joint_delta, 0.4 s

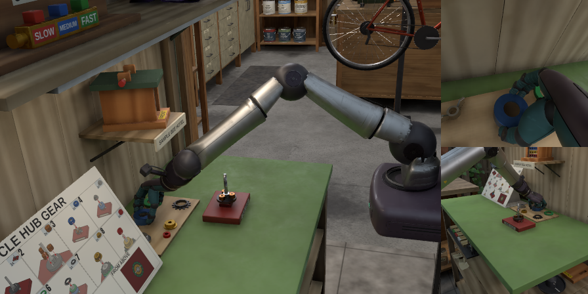R joints -1 63 31 66 92 -40 -59, 779 168 29, 29 27 -92, 76 -65 5, 53, tips 15 12 124, 24 80 125, 6 80 125, -10 41 58, -21 40 53. Torso joints 672. Base. Camera 157 1264 770, 30 -87 -40, -95 -29 -7

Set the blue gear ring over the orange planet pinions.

R456472463506475410603485t501519498i499491499m500492498r499501499l500501498 B500500500
